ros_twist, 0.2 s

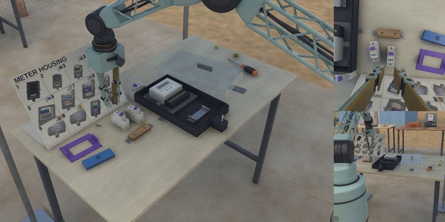R 1013 262 114, -1 -1 -100, 6 100 -1, 31. Camera 82 963 966, 52 -58 -62, -74 -67 0

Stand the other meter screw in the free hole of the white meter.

twist: {linear: {x: 0.060, y: 0.147, z: 0.003}, angular: {x: -0.01, y: 0.01, z: 1.22}}
gripper: {position: 0.031}
